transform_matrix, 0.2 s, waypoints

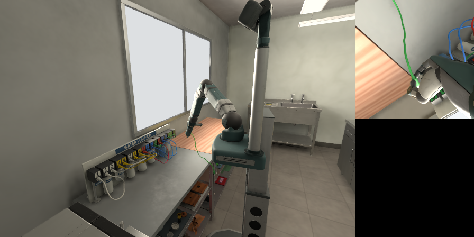R 482 -483 216, 24 -88 -40, 36 47 -81, 2, tips 18 35 106, 18 59 108, 6 45 63. Base. Camera -6 1002 768, 37 -90 -25, -93 -37 -4
matrix: -0.902 0.357 0.244 0.482 -0.053 0.470 -0.881 -0.483 -0.429 -0.807 -0.405 0.216; gripper: 0.002; thumb: 0.018 0.035 0.106; index: 0.018 0.059 0.108; middle: 0.006 0.045 0.063
base: 0.000 0.000 0.000

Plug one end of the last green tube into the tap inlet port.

matrix: -0.914 0.228 0.336 0.517 -0.196 0.476 -0.857 -0.491 -0.355 -0.849 -0.390 0.213; gripper: 0.000; thumb: 0.018 0.043 0.103; index: 0.020 0.049 0.102
base: 0.000 0.000 -0.001
